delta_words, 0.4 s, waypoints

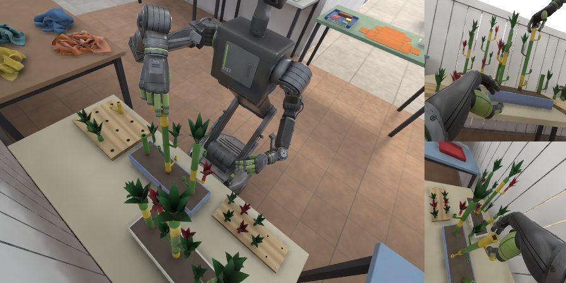R -89 436 453, 0 100 -5, 8 -5 -100, 37, tips 15 21 125, 24 73 126, 6 73 125, -10 41 65, -22 40 59. L 225 798 506, -94 35 4, 25 56 79, 28, tips 14 -25 125, 24 -68 125, 6 -69 125, -10 -41 66, -21 -40 59. Base. Camera 872, 10 79 61, 99 -13 0

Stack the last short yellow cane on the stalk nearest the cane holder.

R right 6 up 32 away 46 ccw 1 open 1t500500500i500500500m500500500r500499500l501499501 L right 0 open 1t500500500i500500500m500499500r500500500l500500500 B500500500
